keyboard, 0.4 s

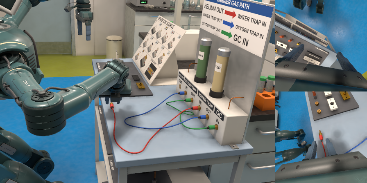R -70 463 940, -10 79 61, 99 0 17, 31. L -251 323 1377, 0 100 0, -48 0 87, 110. Base. Camera 512, 2 41 91, 100 -5 0

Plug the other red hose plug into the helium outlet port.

R> a2 f8 w8 x8
